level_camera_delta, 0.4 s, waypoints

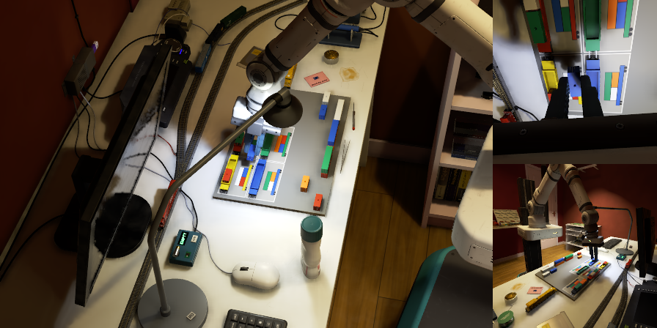R -38 1354 1253, -17 98 -7, 96 15 -23, 14. Base. Camera 1421, -3 75 66, 100 4 0

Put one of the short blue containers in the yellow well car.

R455509492501500507497
